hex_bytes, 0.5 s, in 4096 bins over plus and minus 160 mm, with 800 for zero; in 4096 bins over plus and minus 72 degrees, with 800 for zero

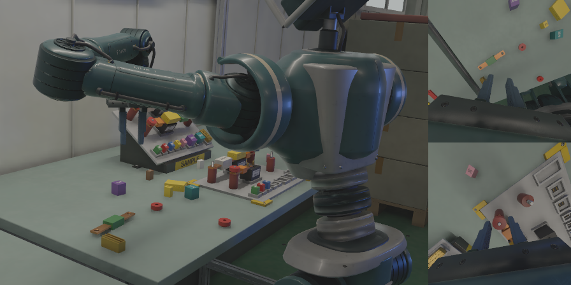R 148 403 1632, 1 100 -1, 57 -1 -82, 37. L -164 279 1124, 0 100 -1, 96 0 29, 28. Base. Camera 480, 2 24 97, 100 -7 0

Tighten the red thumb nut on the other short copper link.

7FF7FC80B7FC7FE89BFFF800800800800800800BF4800800800
